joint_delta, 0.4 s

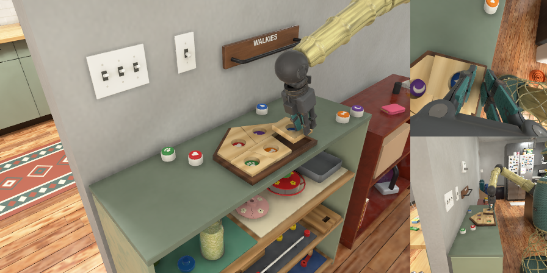R joints 130 37 53 124 -72 -89 -8, 573 -199 87, -7 -40 -91, -99 17 0, 21. Torso joints 573. Base. Camera 200 622 582, 60 -60 -52, -73 -68 -5

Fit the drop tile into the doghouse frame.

R499502498502498504503491 B500500500
